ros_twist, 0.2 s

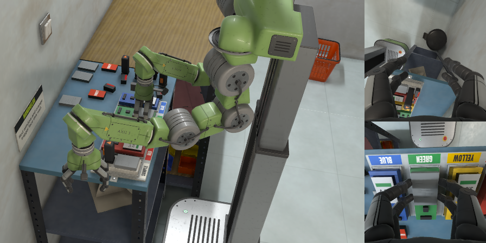R 366 -82 47, 0 0 -100, 1 100 0, 48, tips 18 -32 146, 18 32 146, -18 32 146, -18 -32 146. L 441 406 164, 0 0 -100, 96 27 0, 76, tips 18 46 146, 18 -46 147, -18 -46 147, -18 46 147. Base. Camera 127 1242 1226, 5 -74 -67, -99 -14 9

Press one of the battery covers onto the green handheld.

right_twist: {linear: {x: -0.004, y: -0.001, z: -0.039}, angular: {x: 0.00, y: 0.00, z: 0.00}}
right_gripper: {position: 0.033}
right_thumb: {thumb_x: 0.000, thumb_y: 0.000, thumb_z: 0.000}
right_index: {index_x: 0.000, index_y: 0.000, index_z: 0.000}
right_middle: {middle_x: 0.000, middle_y: 0.000, middle_z: 0.000}
right_ring: {ring_x: 0.000, ring_y: 0.000, ring_z: 0.000}
left_twist: {linear: {x: -0.002, y: 0.000, z: 0.001}, angular: {x: 0.00, y: 0.00, z: 0.00}}
left_gripper: {position: 0.077}
left_thumb: {thumb_x: 0.000, thumb_y: 0.000, thumb_z: 0.000}
left_index: {index_x: 0.000, index_y: 0.000, index_z: 0.000}
left_middle: {middle_x: 0.000, middle_y: 0.000, middle_z: 0.000}
left_ring: {ring_x: 0.000, ring_y: 0.000, ring_z: 0.000}
cmd_vel: {linear: {x: 0.000, y: 0.000}, angular: {z: 0.00}}
